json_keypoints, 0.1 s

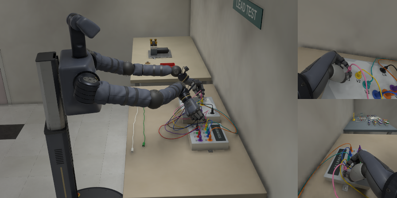R 681 -84 92, 62 -19 -76, -26 -96 2, 2, tips 14 34 124, 16 58 126, 6 44 66, -10 42 58, -21 41 53. L 763 215 85, 16 -62 -77, -97 -26 1, 2, tips 14 -35 124, 16 -59 126, 7 -44 66, -10 -41 59, -21 -41 54. Base. Camera 86 -1652 1008, 16 89 -43, 98 -19 -2
{"right": {"points": [606.3, -61.3, 183.4, 683.4, -73.1, 91.6, 677.7, -94.1, 92.1], "thumb": [14.2, 34.4, 124.2], "index": [15.9, 57.9, 125.5], "middle": [6.0, 44.4, 65.9], "ring": [-9.7, 41.8, 58.3], "little": [-21.2, 40.5, 53.1]}, "left": {"points": [744.1, 290.0, 177.4, 752.8, 212.4, 85.6, 773.8, 218.1, 85.4], "thumb": [14.1, -34.7, 124.0], "index": [16.2, -58.6, 125.5], "middle": [6.8, -44.2, 66.4], "ring": [-9.6, -41.3, 59.4], "little": [-21.2, -40.7, 53.6]}, "base": [0.0, 0.0, 0.000]}

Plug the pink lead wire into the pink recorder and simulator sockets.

{"right": {"points": [606.8, -62.7, 175.1, 683.8, -75.2, 83.4, 678.6, -94.5, 83.9], "thumb": [15.2, 40.3, 123.1], "index": [16.1, 51.9, 124.3], "middle": [5.9, 44.5, 66.2], "ring": [-9.9, 41.9, 58.5], "little": [-20.7, 40.6, 53.3]}, "left": {"points": [744.1, 290.0, 170.2, 753.8, 212.8, 78.3, 773.1, 218.0, 78.2], "thumb": [15.0, -39.1, 122.8], "index": [16.8, -54.1, 124.2], "middle": [6.8, -44.2, 66.5], "ring": [-9.7, -41.3, 59.5], "little": [-21.7, -40.7, 52.8]}, "base": [-0.1, 0.0, 0.000]}
